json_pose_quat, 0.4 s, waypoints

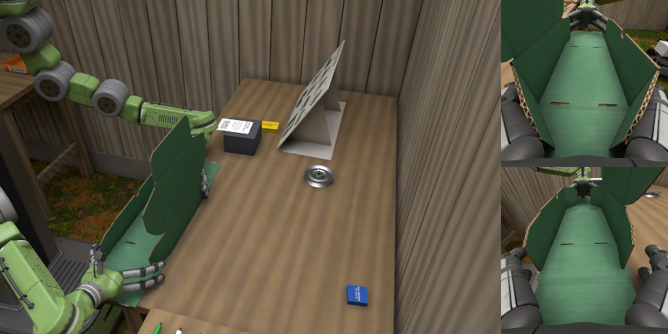R 532 -239 810, 8 94 -34, 100 -8 0, 126, tips 18 -90 136, 18 92 135, -18 92 135, -18 -92 135. L 556 51 806, -6 -92 -38, -100 7 0, 126, tips 19 83 140, 18 -84 139, -18 -83 140, -18 83 140. Base. Camera 973 -842 1640, -17 77 -61, 98 21 0
{"right": {"position": [0.532, -0.239, 0.810], "rotation": [0.389, -0.604, -0.555, -0.420], "gripper": 0.126, "thumb": [0.018, -0.090, 0.136], "index": [0.018, 0.092, 0.135], "middle": [-0.018, 0.092, 0.135], "ring": [-0.018, -0.092, 0.135]}, "left": {"position": [0.556, 0.051, 0.806], "rotation": [0.408, 0.566, -0.606, 0.382], "gripper": 0.126, "thumb": [0.019, 0.083, 0.140], "index": [0.018, -0.084, 0.139], "middle": [-0.018, -0.083, 0.140], "ring": [-0.018, 0.083, 0.140]}, "base": [0.000, 0.000, 0.000]}

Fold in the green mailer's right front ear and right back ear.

{"right": {"position": [0.533, -0.227, 0.810], "rotation": [0.389, -0.604, -0.554, -0.421], "thumb": [0.018, -0.082, 0.142], "index": [0.018, 0.084, 0.141], "middle": [-0.018, 0.084, 0.141], "ring": [-0.018, -0.082, 0.142]}, "left": {"position": [0.556, 0.050, 0.806], "rotation": [0.408, 0.566, -0.605, 0.383], "thumb": [0.019, 0.081, 0.141], "index": [0.018, -0.081, 0.140], "middle": [-0.018, -0.064, 0.147], "ring": [-0.018, 0.064, 0.147]}}
